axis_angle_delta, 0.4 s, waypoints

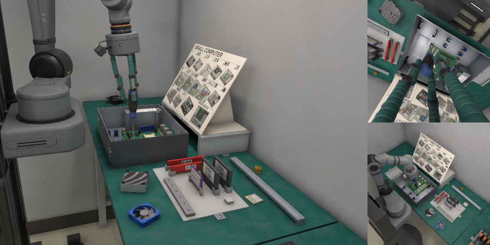R 318 71 214, 12 -3 -99, -93 34 -13, 37. Base. Camera 102 -894 491, 37 86 -35, 93 -37 5

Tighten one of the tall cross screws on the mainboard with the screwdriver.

position: -0.1 -0.1 0.1; rotation: -0.31 -0.03 0.95 2.7; gripper: 0.0
base: 0.0 0.0 0.0
